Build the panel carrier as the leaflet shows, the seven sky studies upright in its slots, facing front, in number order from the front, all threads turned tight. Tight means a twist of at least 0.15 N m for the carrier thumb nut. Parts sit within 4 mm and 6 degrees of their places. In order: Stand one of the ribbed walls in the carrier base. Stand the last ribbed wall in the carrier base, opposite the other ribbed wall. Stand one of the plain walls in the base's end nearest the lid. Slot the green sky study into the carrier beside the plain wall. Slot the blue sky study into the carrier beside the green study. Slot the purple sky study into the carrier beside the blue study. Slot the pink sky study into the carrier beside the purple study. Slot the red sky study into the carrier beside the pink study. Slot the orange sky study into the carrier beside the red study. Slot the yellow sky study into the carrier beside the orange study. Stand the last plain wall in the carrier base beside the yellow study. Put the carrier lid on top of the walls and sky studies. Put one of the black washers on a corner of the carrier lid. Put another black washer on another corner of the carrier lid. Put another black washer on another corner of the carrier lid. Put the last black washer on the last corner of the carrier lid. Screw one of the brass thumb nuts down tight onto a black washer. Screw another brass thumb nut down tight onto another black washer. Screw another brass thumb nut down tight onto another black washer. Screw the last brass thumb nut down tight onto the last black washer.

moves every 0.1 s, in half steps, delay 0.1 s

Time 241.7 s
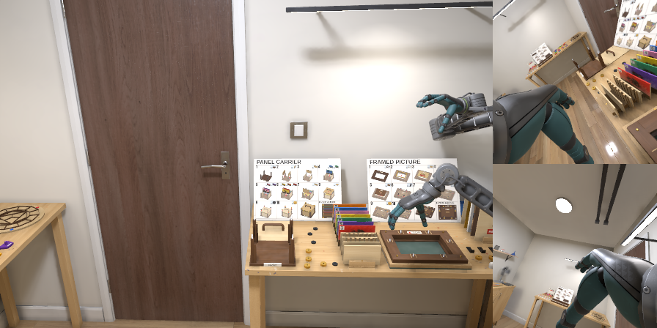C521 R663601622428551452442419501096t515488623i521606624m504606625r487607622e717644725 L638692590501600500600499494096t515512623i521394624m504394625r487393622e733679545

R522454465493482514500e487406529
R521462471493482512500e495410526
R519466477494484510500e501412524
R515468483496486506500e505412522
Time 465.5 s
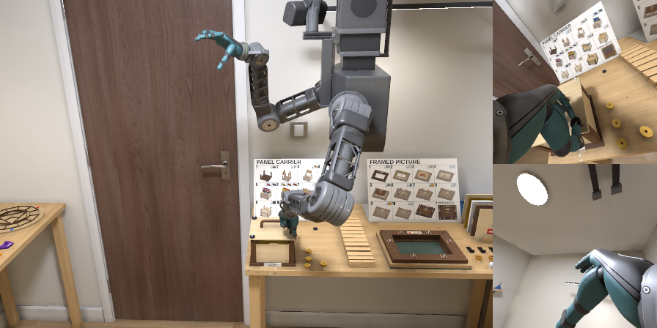C521 R470542630439533428453412500096t515488623i521606624m504606625r487607622e520623715 L539716620506600500520499402007t518469607i518439608m507456565r490457558e554633515

hold
hold
L500502500
L500506500
L500510500
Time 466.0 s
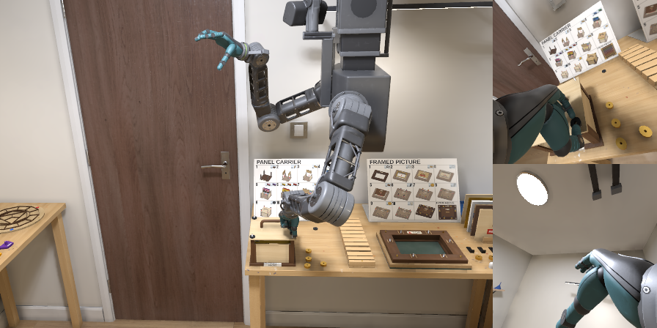C521 R470542630439533428453412500096t515488623i521606624m504606625r487607622e520623715 L539717620506600500520499402007t518469607i518439608m507456565r490457558e554633515

L500510500
L500512500
L500512500
L500512500
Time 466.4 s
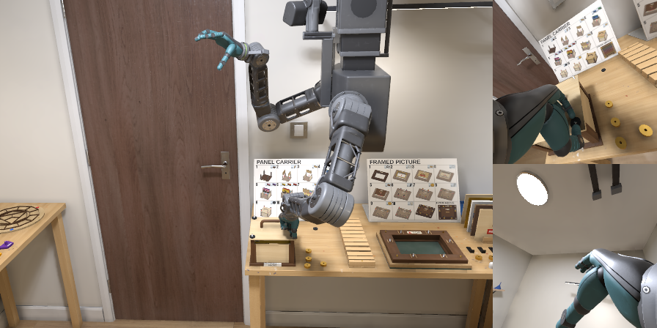C521 R470542630439533428453412500096t515488623i521606624m504606625r487607622e520623715 L539719620506600500520499402007t518469607i518439608m507456565r490457558e554634515

L500510500
L500508500
hold
L500500500
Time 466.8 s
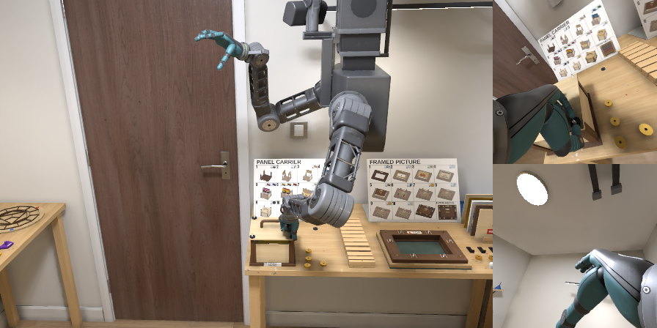C521 R470542630439533428453412500096t515488623i521606624m504606625r487607622e520623715 L539721620506600500520499402007t518469607i518439608m507456565r490457558e554635516

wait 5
Lt500498499i500503498
Lt500499500i500501500
Lt500502500i500498500
Lt500504500i500496500
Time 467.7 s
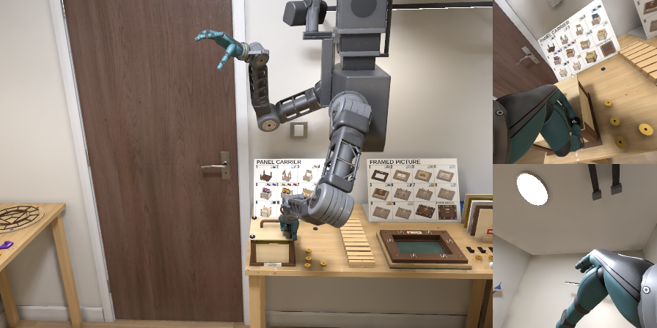C521 R470542630439533428453412500096t515488623i521606624m504606625r487607622e520623715 L539721620506600500520499402008t518469607i518439608m507456565r490457558e554635516

Lt499508501i499492500m500500501r500501501
Lt499504500m500501505r500502504
Lm500500506r500502506
Li500499499m500500506r500501506
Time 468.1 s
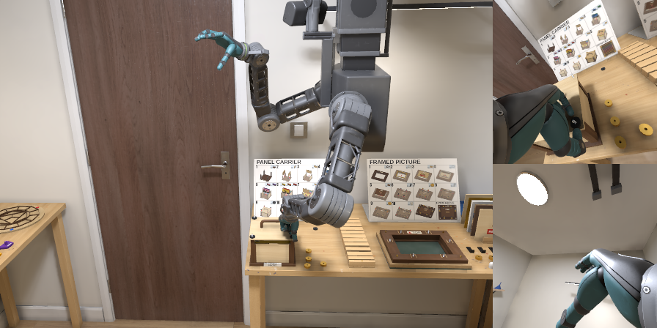C521 R470542630439533428453412500096t515488623i521606624m504606625r487607622e520623715 L539721620506600500520499402017t517476607i517431608m507457568r490459560e554635516

Lm500500504
L500498500m500500503r500500502
L502486501
L504454508r500500501
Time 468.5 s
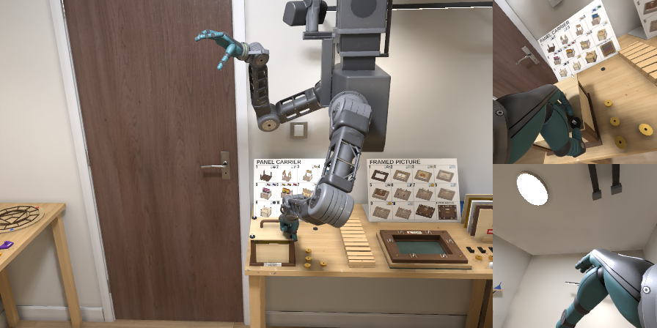C521 R470542630439533428453412500096t515488623i521606624m504606625r487607622e520623715 L540720620506600500520499402017t517475607i517431607m507456573r490460565e554635516

L510438524
L525454556
L540484584501500503500
L547504599
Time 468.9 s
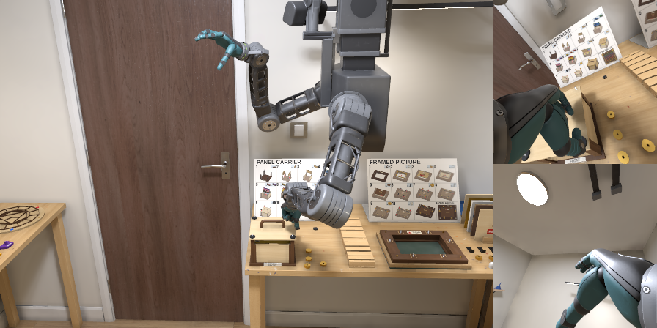C521 R470542630439533428453412500096t515488623i521606624m504606625r487607622e520623715 L543711628506600500520499402017t517475607i517431607m507456574r490460566e554636517

L545516598501500503500
L546524596
L546530596501500503500
L546536593e519560590
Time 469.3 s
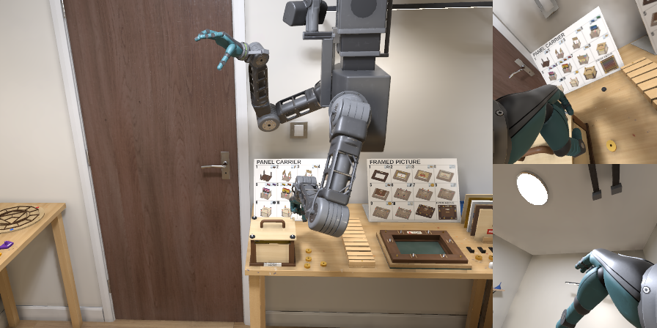C521 R470542630439533428453412500096t515488623i521606624m504606625r487607622e520623715 L553715649504600500520500402017t517475607i517431607m507456574r490460566e556653533

L542544591501500503500e519550590
L540550587
L541552586501500503500
L540556584
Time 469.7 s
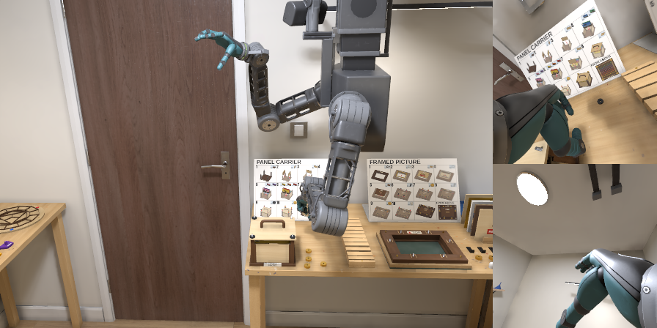C521 R470542630439533428453412500096t515488623i521606624m504606625r487607622e520623715 L562725668502600500520500402017t517475607i517431607m507456574r490460566e561664552

L538560583501500503500
L536562582
L535558574
L529554558
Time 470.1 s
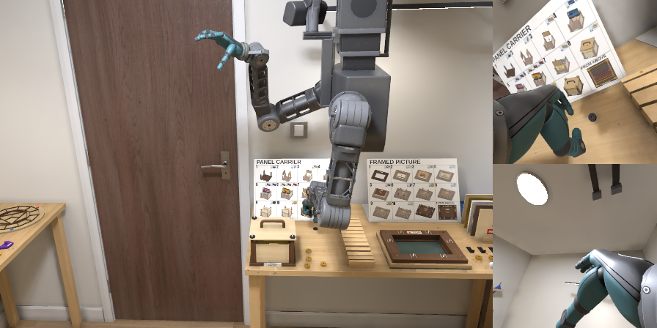C521 R470542630439533428453412500096t515488623i521606624m504606625r487607622e520623715 L570737686501600500520500402017t517475607i517431607m507456574r490460566e568670571

L519544537501500503500
L509526516
L502510504
hold
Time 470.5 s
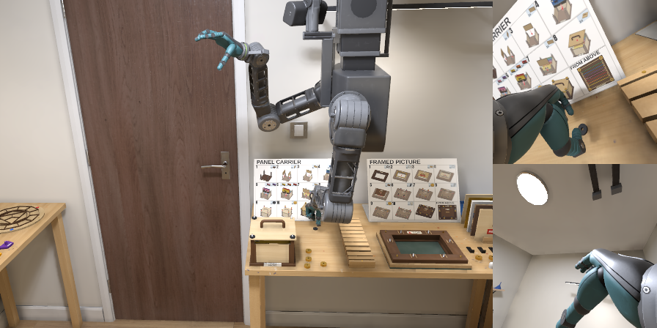C521 R470542630439533428453412500096t515488623i521606624m504606625r487607622e520623715 L573745693500600500520500402017t517475607i517431607m507456574r490460566e573671582

hold
hold
L498512499
L499522497
L501526498499500497500
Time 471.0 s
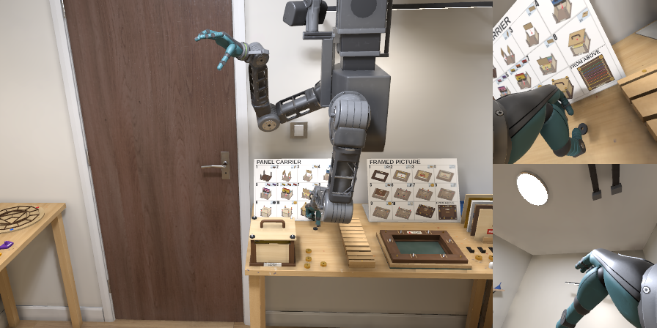C521 R470542630439533428453412500096t515488623i521606624m504606625r487607622e520623715 L573746692500600500520500402017t517475607i517431607m507456574r490460566e573671583

L501524498
L499522502500500500500
L500518500
L502510501
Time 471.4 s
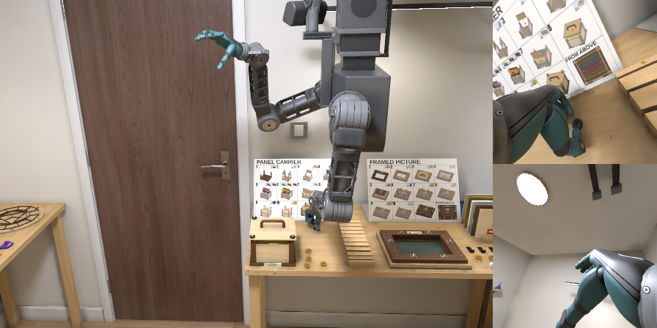C521 R470542630439533428453412500096t515488623i521606624m504606625r487607622e520623715 L573751692500600500520500402017t517475607i517431607m507456574r490460566e573671584

L500504500
hold
hold
Lt500495499i500505500
hold
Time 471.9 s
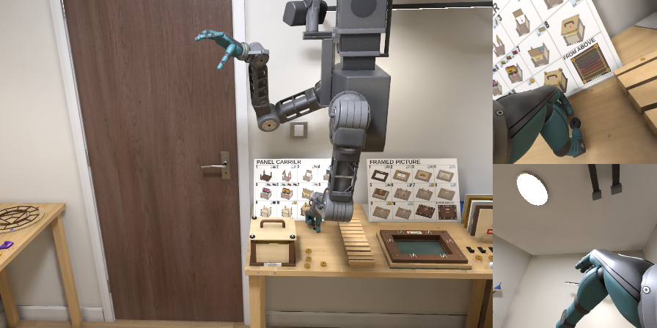C521 R470542630439533428453412500096t515488623i521606624m504606625r487607622e520623715 L573753692500600500520500402017t517475607i517431607m507456574r490460566e573670585

hold
Li501505500
hold
Lt501498500i501505500
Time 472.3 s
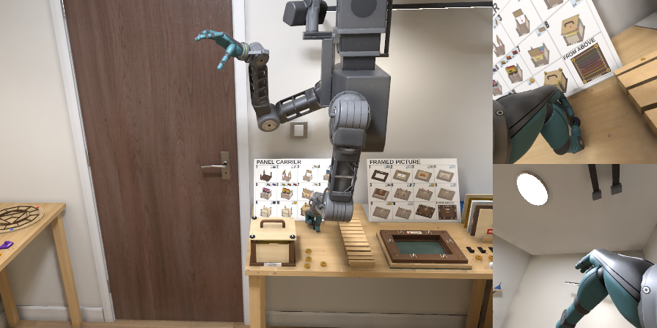C521 R470542630439533428453412500096t515488623i521606624m504606625r487607622e520623715 L573753692500600500520500402009t517470606i518436607m507456574r490460566e573670585

Lt501501500i500501500
Lt500498499i500502499m500500499r500500499
Li500503498m500500497r500500497
L500502500t500496499i500504498
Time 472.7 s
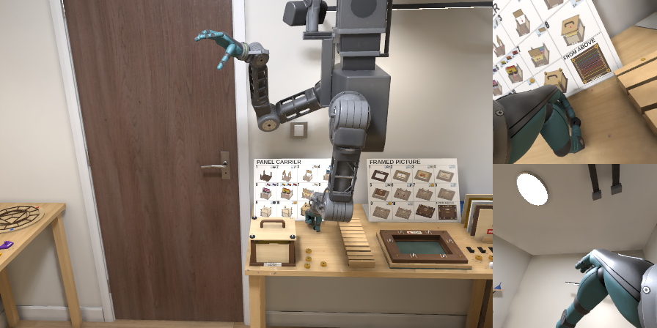C521 R470542630439533428453412500096t515488623i521606624m504606625r487607622e520623715 L573753692500600500520500402009t518471606i518438608m507456573r490460565e573670585

Li501505498m500500497r500500497
Lm500500497r500500497
Lm500500497
Lm500500497r500499497
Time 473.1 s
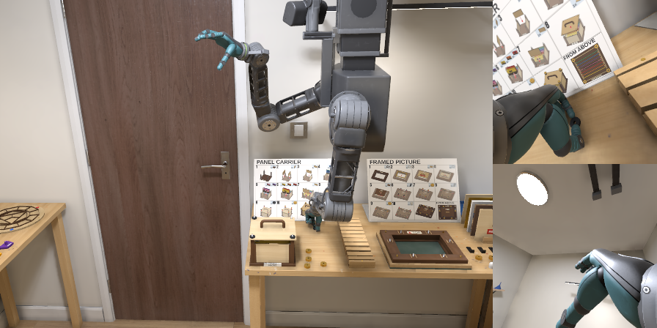C521 R470542630439533428453412500096t515488623i521606624m504606625r487607622e520623715 L573753692500600500520500402008t518470606i518438608m507456570r490460562e573670585

hold
Lm500500497r500499498
hold
Lm500499498r500499498
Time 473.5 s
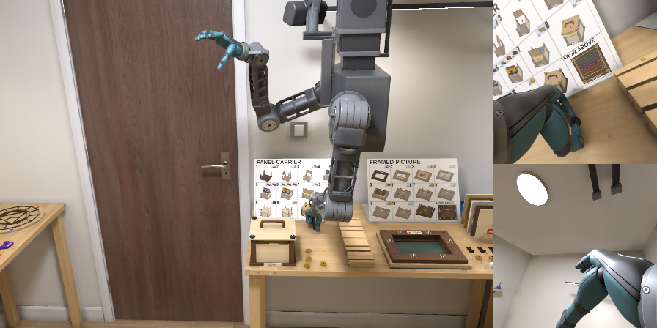C521 R470542630439533428453412500096t515488623i521606624m504606625r487607622e520623715 L573753692500600500520500402008t518470606i518438608m507456566r490459559e573670585

L500498500
L500492500
L500486500
L500480500
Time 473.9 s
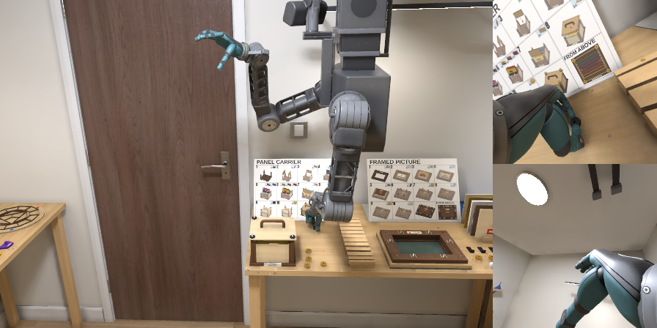C521 R470542630439533428453412500096t515488623i521606624m504606625r487607622e520624715 L573752692500600500520500402008t518470607i518438608m507455564r490458557e573671585

L500478500
L497474498
L481462482
L464448464
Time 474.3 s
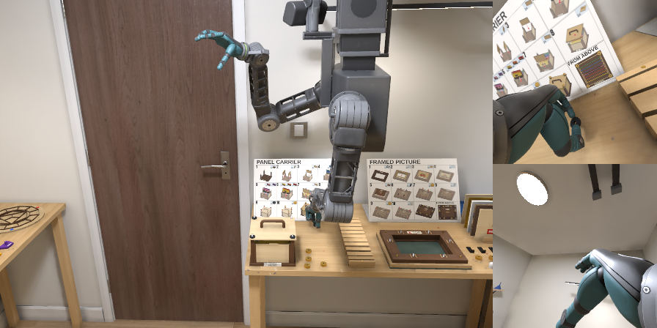C521 R470542630439533428453412500096t515488623i521606624m504606625r487607622e520623715 L573746692500600500520500402008t518470607i518438608m507455564r490458557e572671581

L450434452501500498500
L447428450501500496500
L444426448t500497499i501504499
L446426447t500497499i500502500e449480439
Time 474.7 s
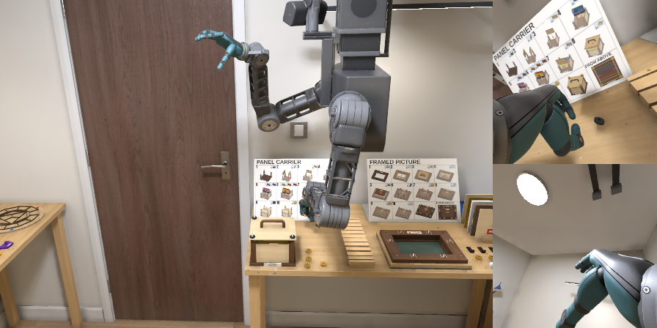C521 R470542630439533428453412500096t515488623i521606624m504606625r487607622e520624715 L562732682502600501520500402004t518467605i519443606m507455564r490458557e564669567

L448428448499500497500t500497501i500502502m499501510r501502509e451478443
L466454468t500497501i500503502
L488484489t500497501i500504501
Lt500497501i501504500
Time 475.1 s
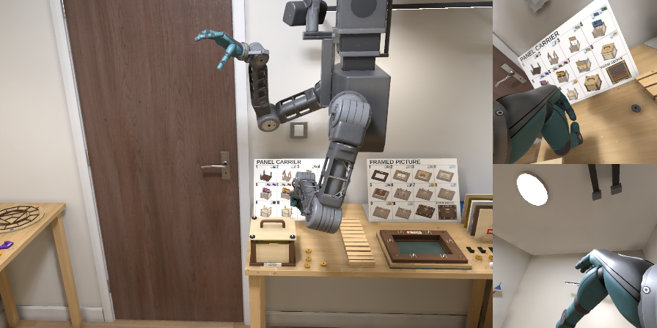C521 R469542630439533428453412500096t515488623i521606624m504606625r487607622e520624715 L554720673503600501520500402000t518464606i519445608m506457572r490460564e557666559

Lt499497500i500503499
L500500500t500501500i500497500
L518512505t500513501i498483500
L542528513t500514502
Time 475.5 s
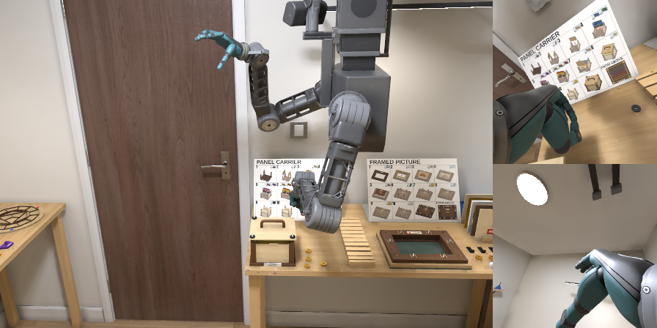C521 R470542630439533428453412500096t515488623i521606624m504606625r487607622e520623715 L554720673503600500520500402000t517462607i519447608m506456574r491460566e557666560

L561540520501500503500
L571546524t500504499
L574550526
L576552527499500502500
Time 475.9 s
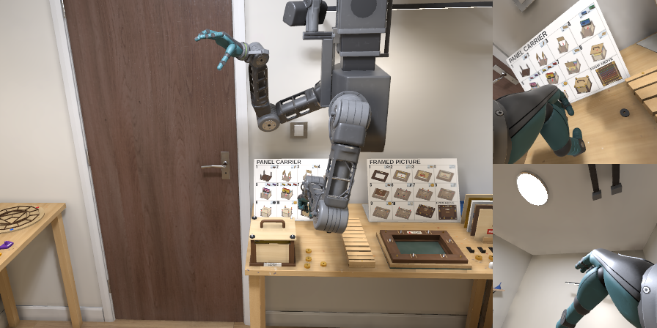C521 R470542630439533428453412500096t515488623i521606624m504606625r487607622e520623715 L565728677502600500520500402017t517475608i518431608m506456574r491460566e565668564

L576550527
L575550524501500503500
L561546520
L542544513
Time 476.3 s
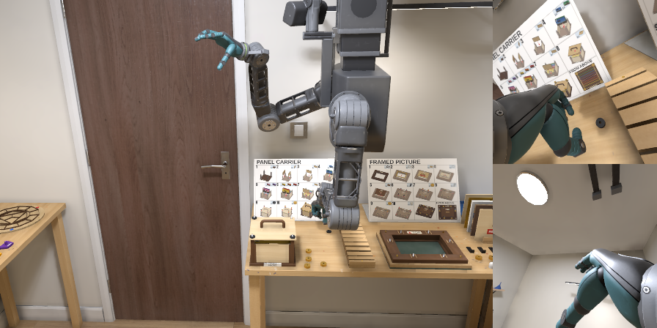C521 R470542630439533428453412499096t515488623i521606624m504606625r487607622e520623715 L581739683501600500520500402017t518475607i518431608m506456574r491460566e577671571

L520532506
L508516503
hold
L498502499
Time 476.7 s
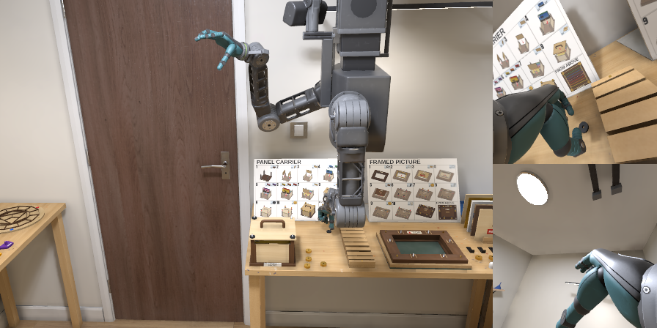C521 R470542630439533428453412500096t515488623i521606624m504606625r487607622e520623715 L587745685500600500520500402017t518475607i518431608m506456574r491460566e582671574

Le493500500
hold
hold
L504514501499500502500
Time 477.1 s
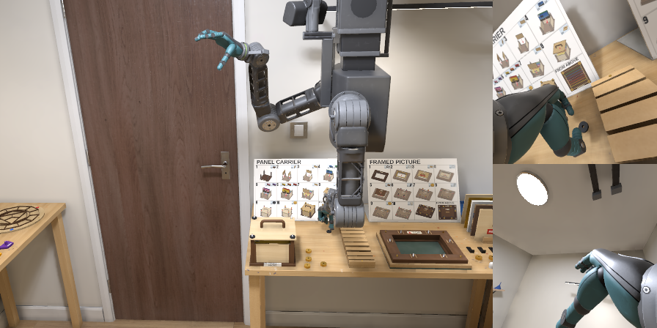C521 R470542630439533428453412500096t515488623i521606624m504606625r487607622e520623715 L586745684500600500520500402017t518475607i518431608m506456574r491460566e581671574

L506530502
L505534503
L502528501
L500518500
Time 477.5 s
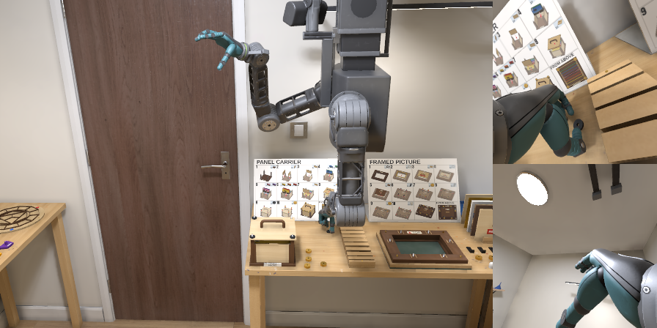C521 R470542630439533428453412500096t515488623i521606624m504606625r487607622e520623715 L587750685499600500520500402017t518475607i518431608m506456574r491460566e582671577

hold
hold
hold
Lt500495500i500505500
hold
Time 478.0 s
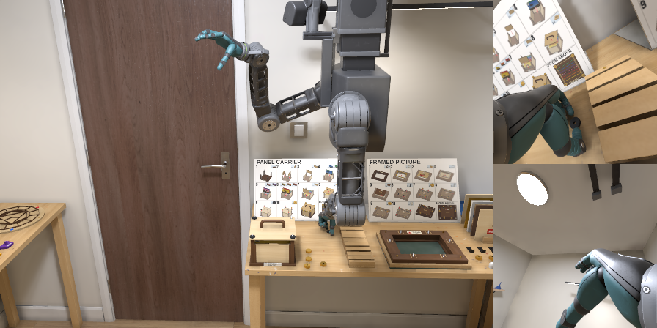C521 R470542630439533428453412500096t515488623i521606624m504606625r487607622e520623715 L587753685500600500520500402017t518475607i518431608m506456574r491460566e582671577

Li500505500
Lt500498500i501506500
Li501506500
Lt500498500i501506500
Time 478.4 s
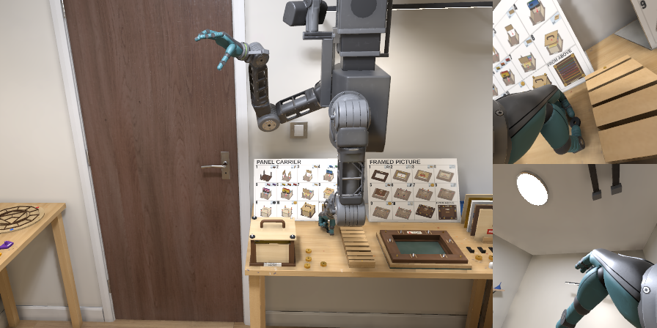C521 R470542630439533428453412500096t515488623i521606624m504606625r487607622e520623715 L587753685500600500520500402009t518470607i518437608m506456574r491460566e582671577

Lt500501499i500501499
Lt500498498i500503497m501500498r500500498
L498504499t500497498m501500497r500500497
L500502500t500496498i500504498m500500497
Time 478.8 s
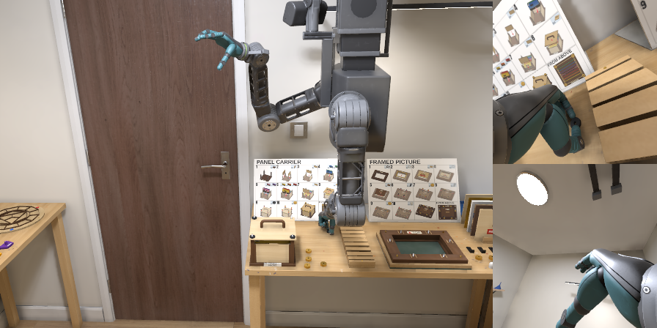C521 R470542630439533428453412500096t515488623i521606624m504606625r487607622e520623715 L587752685500600500520500402008t517471606i518439608m506456574r491460565e582671577

L500502500t500497499m500500497r499500497
Li501506498m500500497r499500497
Lm500500497
Lm500500497r500499497
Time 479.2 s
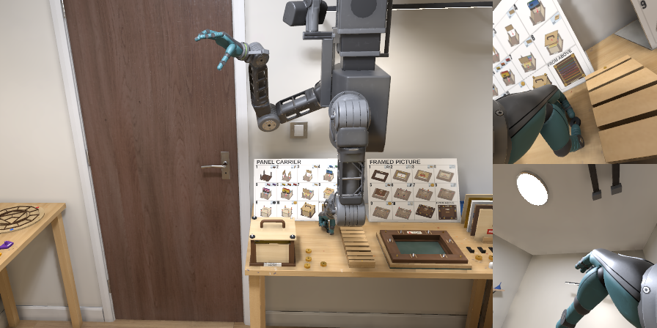C521 R470542630439533428453412500096t515488623i521606624m504606625r487607622e520623715 L587752685499600500520500402007t518469606i518438608m506456570r490459561e582671577

hold
Lm500500497r500499498
hold
hold
L500498500
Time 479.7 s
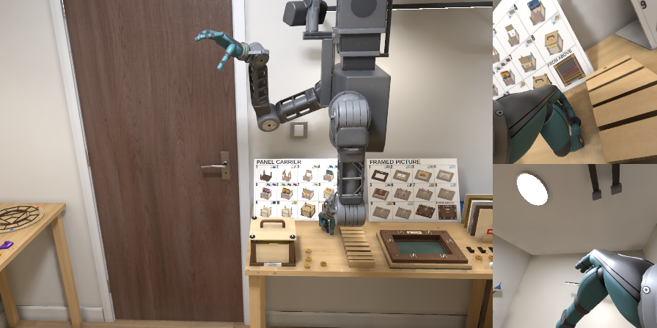C521 R470542630439533428453412500096t515488623i521606624m504606625r487607622e520624715 L587752685500600500520500402007t518469606i518438608m506456565r490458558e582671577

L500490500
L500484500
L501482498
L501480498
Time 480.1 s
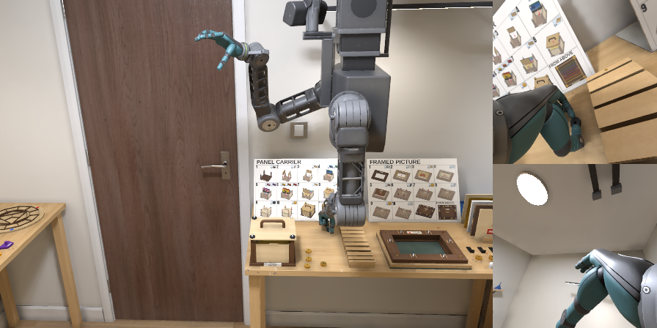C521 R470542630439533428453412500096t515488623i521606624m504606625r487607622e520623715 L587751685499600500520500402007t518469607i518439608m506456565r490458558e582671577

L497476498
L478466490
L456454480
L439446469499500497500
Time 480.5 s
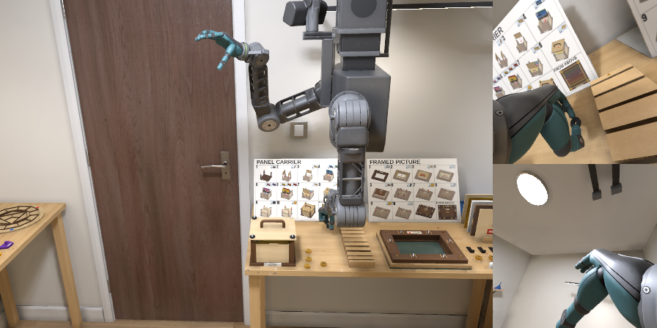C521 R470542630439533428453412500096t515488623i521606624m504606625r487607622e520623715 L586745684500600500520500402007t518469607i518439608m506456565r490458558e581671574

L434440465
L432438464499500497500
L432438464499500497500e442486456
L430438465499500497500
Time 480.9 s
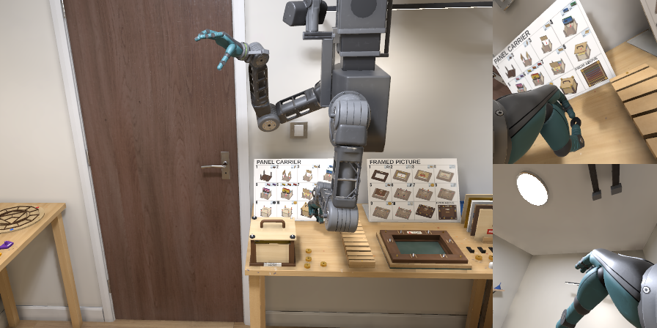C521 R470542630439533428453412500096t515488623i521606624m504606625r487607622e520624715 L572733677501600500520500402007t518469607i518439608m506456565r490458558e572669564

L430438465
L432438464499500497500
L431442463501500496500
L423458460
